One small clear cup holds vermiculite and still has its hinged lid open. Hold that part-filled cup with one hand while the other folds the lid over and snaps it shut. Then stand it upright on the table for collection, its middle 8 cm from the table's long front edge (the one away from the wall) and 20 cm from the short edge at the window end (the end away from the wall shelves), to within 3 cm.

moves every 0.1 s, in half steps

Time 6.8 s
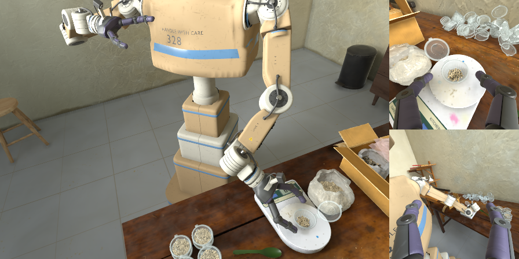C540 R447559445587507452451522415126t500426646i500574647e359578524 L554665343571555456447500415086t500551646i500449646e550612411

Lt500496500i500504500
L504498501t500494500i500505500
L508500499t500495500i500505500
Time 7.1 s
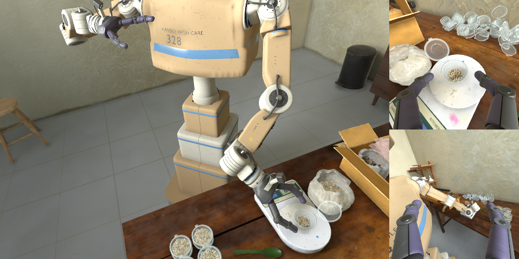C540 R447559445587507452452522415126t500426646i500574647e359578524 L554665343571555456447500415080t500548646i500451646e550612411

L512502497i500504500
L511502496
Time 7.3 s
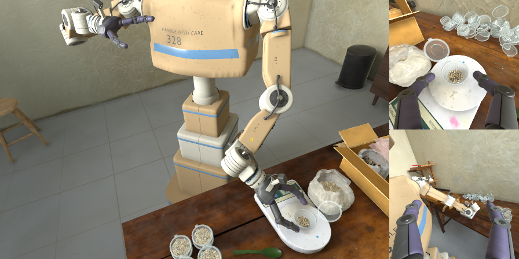C540 R447559445587507452452522415126t500426646i500574647e359578524 L555666343571555456447500415076t500546646i500454646e551613411

L510504497t500502500i500501500
L508506499t500499500i500507500
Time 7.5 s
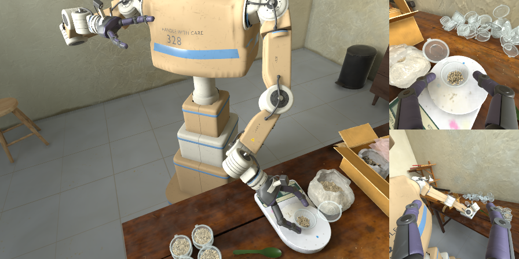C540 R447559445587507452452522415126t500426646i500574647e359578524 L556667342571555456447500415075t500546646i500455646e551613412

L507506500i500501500e486506509
L506504499t500496500i500506500e485506507
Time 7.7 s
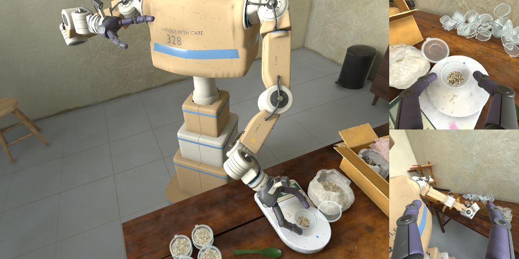C540 R447559445587507452451522415126t500426646i500574647e359578524 L557668342571555456447500415071t500546646i500458646e550614413

L504502501t500499500i500497500
hold
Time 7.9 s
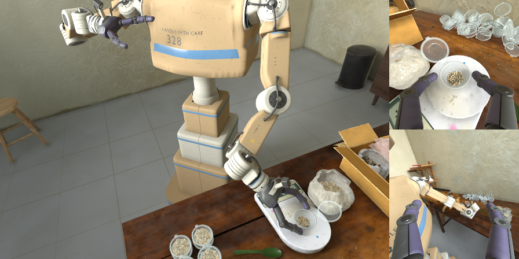C540 R447559445587507452451522415126t500426646i500574647e359578524 L557668342571555456447500415069t500544646i500459646e549614413

L500500503t500501500
hold
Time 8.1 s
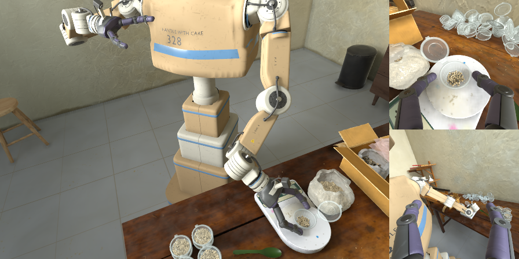C540 R447559445587507452451522415126t500426646i500574647e359578524 L557668342571555456447500415072t500544646i500456647e549614413

L502500501
L503500502
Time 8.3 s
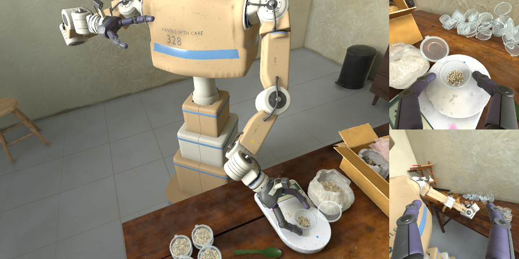C540 R447559445587507452452522415126t500426646i500574647e359578524 L557669342571555456447500415073t500545646i500455646e549614413

hold
L502500501
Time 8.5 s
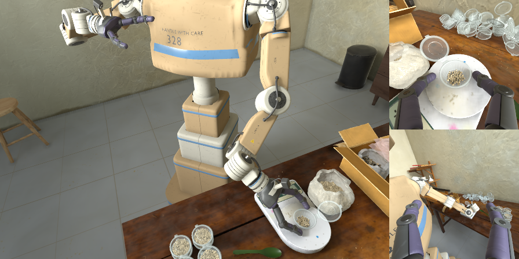C540 R447559445587507452452522415126t500426646i500574647e359578524 L557669342571555456447500415073t500545646i500455646e549615414

L502500501
L502500504e485500504
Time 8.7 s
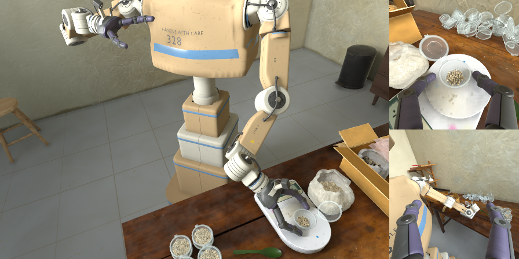C540 R447559445587507452451522415126t500426646i500574647e359578524 L557669342571555456447500415073t500545646i500455646e549615414

L503500502
L502500501
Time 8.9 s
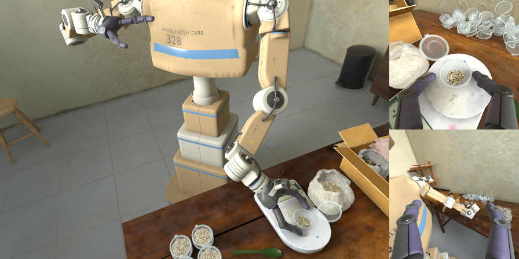C540 R447559445587507452452522415126t500426646i500574647e359578524 L557670342571555456447500415073t500545646i500455646e547615414

L500500503
hold
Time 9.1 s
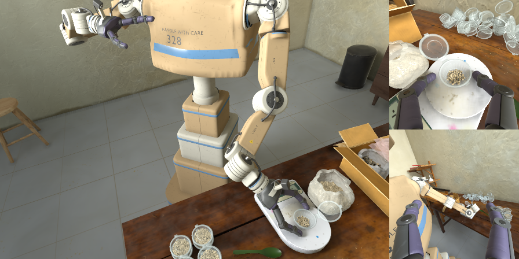C540 R447559445587507452452522415126t500426646i500574647e359578524 L557670342571555456447500415073t500545646i500455646e547615414

hold
hold
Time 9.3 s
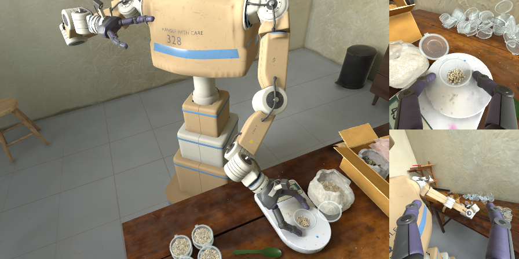C540 R447559445587507452452522415126t500426646i500574647e359578524 L557670342571555456447500415073t500545646i500455646e547615415

hold
hold
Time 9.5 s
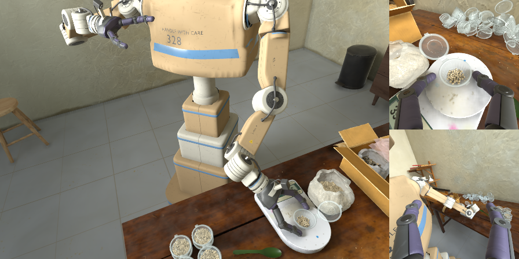C540 R447559445587507452451522415126t500426646i500574647e359578524 L557670342571555456447500415073t500545646i500455646e547615415

hold
hold
